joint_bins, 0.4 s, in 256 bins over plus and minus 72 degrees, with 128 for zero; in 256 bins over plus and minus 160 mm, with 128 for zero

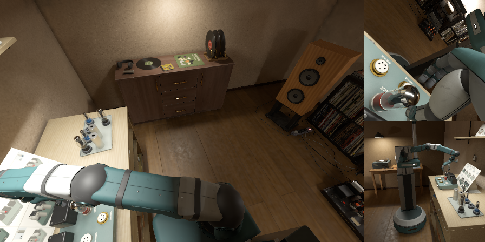R joints -62 71 39 109 161, 330 494 1024, -19 5 -98, -23 -97 0, 45, tips 15 16 124, 21 77 125, 4 77 125. Torso joints 755. Base. Camera 13 143 1704, 61 -26 -75, -39 -92 0

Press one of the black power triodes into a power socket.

125 116 139 129 128 132 129 127 128 128 130 128 128 131 128 128 128 128 128
